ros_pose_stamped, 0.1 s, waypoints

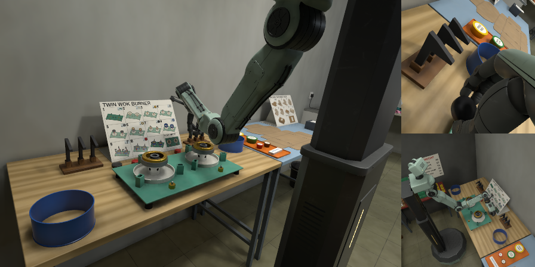R 651 -209 132, 1 0 -100, 9 -100 0, 38, tips 20 27 149, 31 84 150, 8 84 150, -13 50 69. Base. Camera -247 589 503, 70 -65 -30, -66 -75 10
pose: {position: {x: 0.6510, y: -0.2095, z: 0.1318}, orientation: {x: 0.999, y: 0.043, z: 0.003, w: 0.001}}
gripper: {position: 0.0378}
thumb: {thumb_x: 0.0196, thumb_y: 0.0271, thumb_z: 0.1487}
index: {index_x: 0.0306, index_y: 0.0839, index_z: 0.1499}
middle: {middle_x: 0.0075, middle_y: 0.0840, middle_z: 0.1498}
ring: {ring_x: -0.0134, ring_y: 0.0502, ring_z: 0.0686}
base: {forward: 0.0000, left: 0.0000, turn_left: 0.000}

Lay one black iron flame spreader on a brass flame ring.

pose: {position: {x: 0.6171, y: -0.1885, z: 0.1548}, orientation: {x: 0.996, y: 0.091, z: -0.001, w: -0.001}}
gripper: {position: 0.0228}
thumb: {thumb_x: 0.0207, thumb_y: 0.0427, thumb_z: 0.1457}
index: {index_x: 0.0297, index_y: 0.0761, index_z: 0.1481}
middle: {middle_x: 0.0074, middle_y: 0.0773, middle_z: 0.1479}
ring: {ring_x: -0.0134, ring_y: 0.0520, ring_z: 0.0670}
base: {forward: -0.0010, left: 0.0000, turn_left: 0.000}
